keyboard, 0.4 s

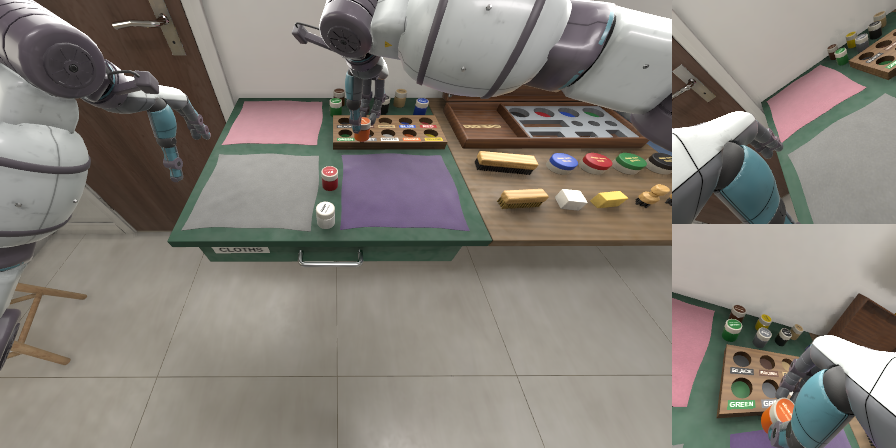R 64 316 568, 0 100 0, 50 1 86, 29, tips 21 30 153, 30 79 155, 5 80 154. L -312 321 449, 0 100 0, -2 0 -100, 119, tips 21 13 152, 30 -130 154, 6 -130 154. Base. Camera 1216, 0 79 62, 100 0 0

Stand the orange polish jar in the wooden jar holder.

R> d68 w33 x15
